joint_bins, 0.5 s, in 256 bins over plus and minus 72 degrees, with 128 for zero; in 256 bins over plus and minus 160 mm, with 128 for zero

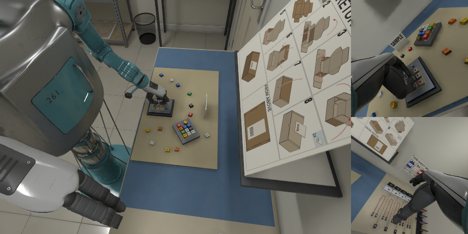R joints 126 54 -80 97 -92 97 -137, 472 -287 529, 0 0 -100, 100 0 0, 96, tips 15 -12 123, 21 106 124, 4 106 125. L joints -11 25 -20 131 -10 -82 48, 337 235 36, 0 0 -100, -95 -30 0, 0, tips 17 -36 107, 18 -57 109, 6 -44 68. Torso joints 405. Base. Camera 628 -307 818, -20 52 -83, 95 32 -3

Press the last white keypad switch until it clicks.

128 128 128 128 128 128 128 255 128 128 128 128 128 128 128 128 128 128 128 128 129 128 128 128 0 128 126 128 128 130 128 128 128 133 128 128 128 128
